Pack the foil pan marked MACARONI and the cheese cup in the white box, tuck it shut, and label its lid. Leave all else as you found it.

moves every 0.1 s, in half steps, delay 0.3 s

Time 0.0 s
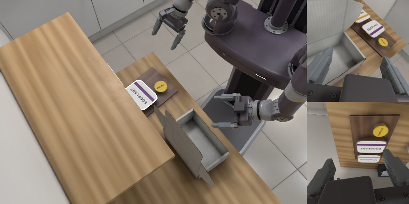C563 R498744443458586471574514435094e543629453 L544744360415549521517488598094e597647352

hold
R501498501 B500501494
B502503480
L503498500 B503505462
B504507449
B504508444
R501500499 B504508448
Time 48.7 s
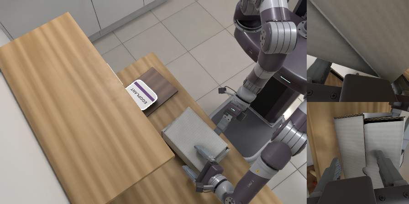C563 R552775351448562441459421454070e583671385 L523773327443533575452561437089e595714324

R481454532500488500500 L500510506486508515500
R484466523500494500500 L500512506488506513500
R489480514 L500510503489506512500
R496490507 L500510503493504507500
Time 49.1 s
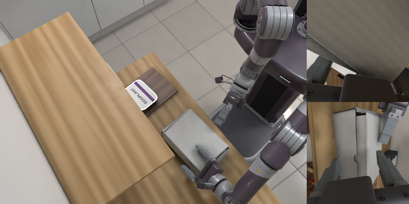C563 R552766357454562436464421450070e579662392 L523775328444533575444551435088e595716324

L500506503496502504500
L500498503
L501492501
L500476500501498499500
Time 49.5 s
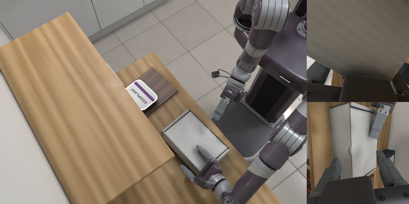C563 R549761361456562435465421449070e575657396 L523777328444534576437542435089e595719325

R500498503 L496464499
L494464497500500497500
L494470497
L497482500
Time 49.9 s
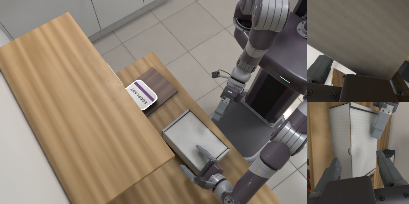C563 R549761360456562435465421449070e575657396 L522774327443533575438543434088e595716324

hold
hold
R489496500499500501500 L501492499503496497500
R470494497496502502500 L503486497505488494500
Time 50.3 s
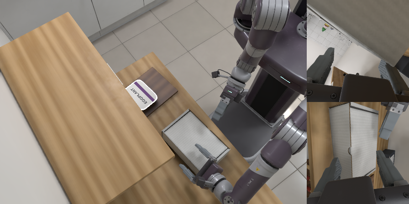C563 R549761361456562435465421449070e575657396 L521769327444534575438543434088e594711324

R446492493494504503500 L505478494508480488500
R425488489493506504500 L507472490511474483500
R405484487492508506500 L511466488516466477500
R394484487490508507500 L514464488521460475500
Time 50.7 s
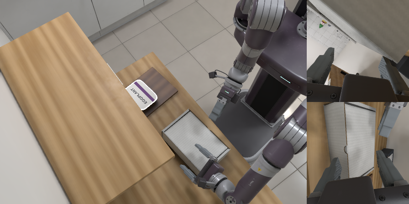C563 R545761360455560434465420451070e572657396 L522767326440534573444547432088e594708324

R394488487490508507500 L518468490525458474500
R394488487489510506500 L521474495525456474500
R398492489490510507500 L523478499526456475500
R401498489490508507470 L523482499528458474460
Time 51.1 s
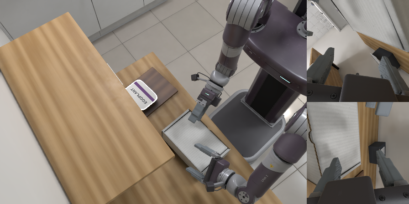C563 R523758356449554433467416458070e558658400 L524760323428536559473564428088e597692324

R401504486490506507500 L524488501528460474460
R399510484492506509500 L526492502528460474462
R399516482492506509500 L524496501526460475500
R398522477493506507500 L523500502525460474500
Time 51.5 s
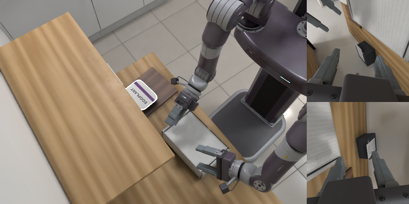C563 R500757353442546433469411466040e546662403 L529756322419541541510580440053e602677327

R396530476495506506500 L521502501523464475500
R397534475495504506500 L521504501521468478500
R409534474495502506500 L518504498516472483500
R424530478496502504500 L514502497511478486500
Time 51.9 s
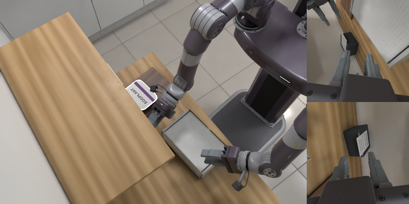C563 R477762348437539433473408472040e535673405 L534756322417551524542584465030e604667331

R449520484 L510502498507484490500
R470512491499502501500 L507502501505490494500
R489504495 L504498501503496497500
hold
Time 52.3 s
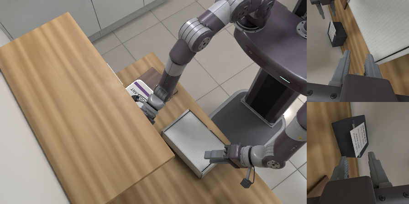C563 R459768344435535433475406475040e526689405 L537757321420558515556581483030e606662335

hold
R503500500
R501500499
R497502492
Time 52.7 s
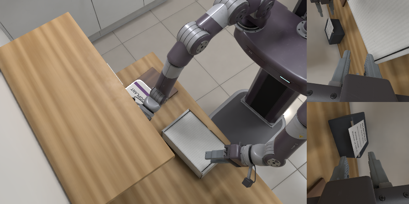C563 R455770342434534433476406476040e525693405 L538758321421560513559580488030e606661336

R492506479
R485510464
R479514455
R478514460
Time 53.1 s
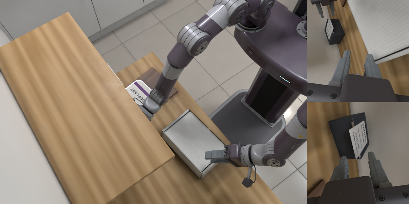C563 R455771341434534433476406476040e525694405 L538758321421560513559580488030e606661336

R479512469
R484506479
R490502488500500500460
hold
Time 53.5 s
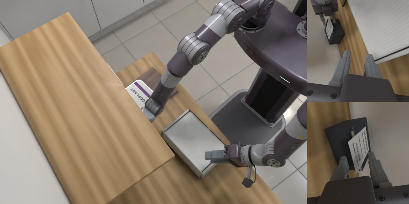C563 R449774332434534433476406476040e526704402 L538758321421560513559580488030e606661336

hold
hold
hold
R506498505
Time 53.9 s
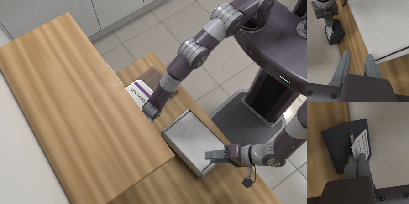C563 R447775329434534433476406476007e526709401 L538758321421560513559580488030e606661336

R509492508
R513476515
R520458519
R530448523
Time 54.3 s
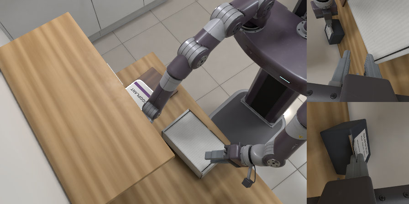C563 R447775329434534433476406476000e526709401 L538758321421560513559580488030e606661336

R542442523
R559442520
R577448518499502501500
R597458514
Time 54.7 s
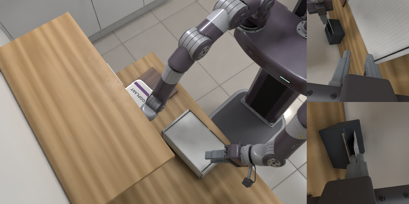C563 R453766333434534433476406476000e526697402 L538758321421560513559580488030e606661336

R609468513
R615476512
R616482514500502500500
R616486514
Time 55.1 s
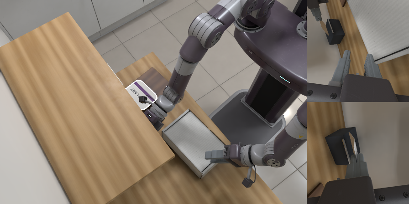C563 R471756337433534434476406477000e533679401 L538758321421560513559580488030e606661336

R618490515500502500500
R616492517500504500500
R616496517
R611504517500504500500
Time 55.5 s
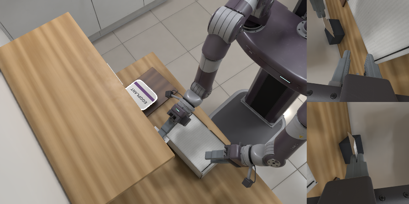C563 R496753340433534434475406477000e547669398 L538758321421560513559580488030e605661336

R605512517 L499500504
R587522516501502501500 L489504512
R567534514e553532467 L477508522e493506504
R543544513499502501500 L459512535e474516522
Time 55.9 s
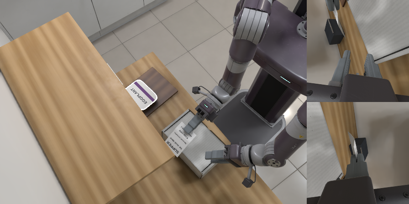C563 R521754344431534437474406477000e563666393 L538758321421560513559580488030e605661336

R526548513 L445520547
R516542512 L445524550
R510530510 L452524545497500500500
R507520507 L467530535496500502500
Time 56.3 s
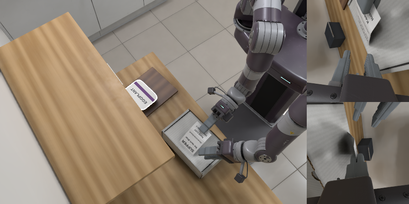C563 R533762346429534438475406478000e575672387 L531760327421560513559580488030e602663338

R504512504 L482530522494500503500
R503506503 L492524512
L497518506
L500512503
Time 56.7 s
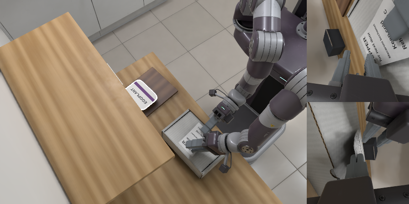C563 R535768348429534438475406478000e577680385 L522766334421560513559580487030e594669344

L501508501
L501508501499500499500
hold
hold
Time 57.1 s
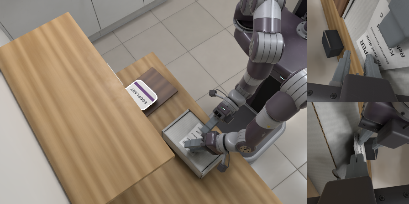C563 R535769348429534438475406478000e577681384 L521770335420560512558580485029e592673344

R501498501500500500514
hold
hold
hold
R503496506
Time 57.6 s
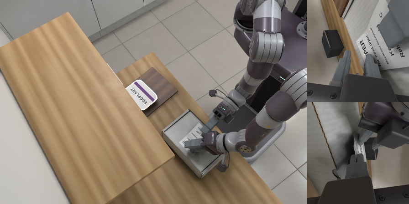C563 R535769348429534438475406478005e577681384 L521770335421560511558580485029e592673344

R507496510
R517496516
R526494525
R525490535500498500526 L501500501
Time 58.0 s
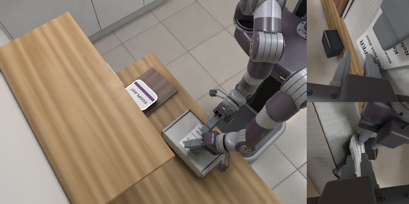C563 R536769348430534438475406478014e577681384 L521770335420560511558580485029e592673344

R515486542500494500500 L501488501
R497482552500488500500 L492482514497500500500
R476478563501484499500 L474486533493500502500
R462474566503484497510 L473504538497500500500
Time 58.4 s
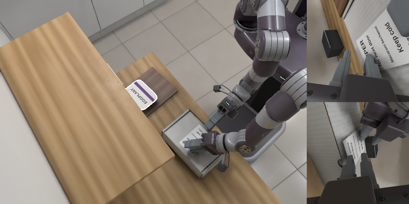C563 R541768353430534437475406477019e582679385 L521770335421560512558580485029e592673344

R454470564504488496500 L485522519508500497500
R454468558507492493500 L497518503516500498500
R455464551510496490500e409440568 L504490496517500497500e500510492
R455462548510498490500 L530482501513500495500
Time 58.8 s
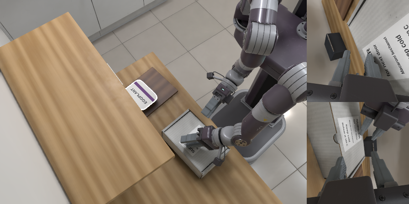C563 R536763366437536431476407473050e569676391 L517769340421560510558580483030e590672349

R456462549511498491500 L568486507
R459464552512498490500 L574504512497500500500
R460464548511498491500 L541524509490500502500
R464470538508498491500 L511518505486500503500
